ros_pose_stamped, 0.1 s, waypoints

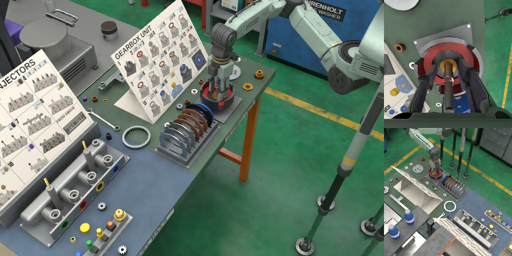R 630 230 74, 2 7 -100, -96 28 0, 47. Base. Camera 118 1185 1143, 35 -54 -77, -84 -54 -1
pose: {position: {x: 0.6301, y: 0.2299, z: 0.0737}, orientation: {x: -0.602, y: 0.798, z: 0.023, w: 0.028}}
gripper: {position: 0.0468}
base: {forward: 0.0000, left: 0.0000, turn_left: 0.000}

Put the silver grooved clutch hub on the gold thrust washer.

pose: {position: {x: 0.6302, y: 0.2299, z: 0.1064}, orientation: {x: -0.598, y: 0.801, z: 0.019, w: 0.027}}
base: {forward: 0.0002, left: -0.0003, turn_left: 0.000}
